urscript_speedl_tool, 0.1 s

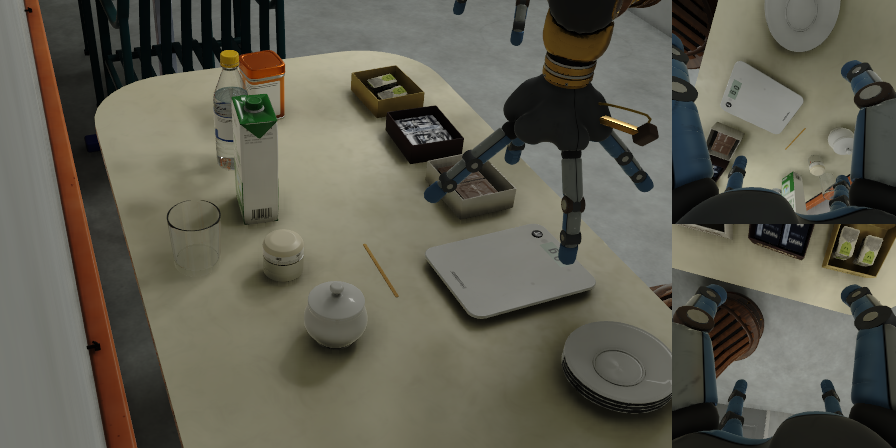R 361 628 1516, -1 100 -1, 18 1 98, 195, tips 0 -110 179, 109 0 179, 0 109 179, -109 0 179. L 289 642 925, -1 100 1, 15 1 -99, 195, tips 0 110 179, 146 0 158, 0 -110 179, -146 0 158. Camera 847, 2 60 80, 100 -3 0

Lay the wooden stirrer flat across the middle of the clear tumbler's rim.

speedl(in_tool([-0.006, 0.003, 0.102, 0.00, 0.00, 0.00]), a=5) # right
rq_move(0) # right
set_thumb([0.000, 0.000, 0.000]) # right
set_index([0.000, 0.000, 0.000]) # right
set_middle([0.000, 0.000, 0.000]) # right
set_ring([0.000, 0.000, 0.000]) # right
speedl(in_tool([0.000, -0.006, 0.103, 0.00, 0.00, 0.00]), a=5) # left
rq_move(0) # left
set_thumb([0.000, 0.000, 0.000]) # left
set_index([0.000, 0.000, 0.000]) # left
set_middle([0.000, 0.000, 0.000]) # left
set_ring([0.000, 0.000, 0.000]) # left
